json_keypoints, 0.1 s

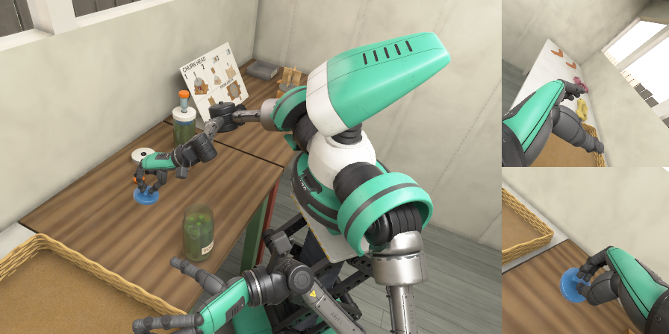R 515 -185 187, 28 -5 -96, 84 -48 27, 6, tips 16 35 123, 25 55 125, 7 57 125, -10 43 56, -22 42 51. L 526 264 374, 82 -57 -7, -57 -82 1, 96, tips 15 11 123, 21 -105 124, 4 -105 125, -13 -106 122, -28 -104 102. Base. Camera 538 568 880, -32 -71 -63, -94 32 11
{"right": {"points": [481.4, -178.9, 302.5, 504.0, -178.4, 183.9, 526.1, -190.9, 191.0], "thumb": [16.4, 34.8, 122.9], "index": [24.9, 55.2, 124.9], "middle": [7.3, 56.9, 124.5], "ring": [-10.0, 43.0, 56.2], "little": [-21.9, 41.8, 51.0]}, "left": {"points": [427.9, 332.1, 383.0, 493.3, 216.2, 375.0, 559.3, 311.6, 373.8], "thumb": [15.1, 11.0, 123.1], "index": [21.1, -105.4, 124.3], "middle": [4.0, -105.4, 125.3], "ring": [-12.5, -105.9, 121.6], "little": [-28.1, -104.4, 102.2]}, "base": [0.0, 0.0, 0.000]}

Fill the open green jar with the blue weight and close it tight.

{"right": {"points": [460.1, -151.8, 316.6, 479.7, -153.6, 197.8, 496.1, -164.1, 202.4], "thumb": [18.9, 57.8, 113.0], "index": [20.8, 42.8, 119.8], "middle": [5.8, 46.1, 118.7], "ring": [-10.2, 42.5, 55.9], "little": [-21.5, 41.8, 50.9]}, "left": {"points": [433.3, 309.1, 360.0, 489.1, 188.5, 349.5, 562.5, 278.2, 349.1], "thumb": [15.0, 11.0, 123.1], "index": [21.1, -104.6, 124.2], "middle": [4.0, -105.2, 125.3]}, "base": [0.1, 0.0, 0.000]}
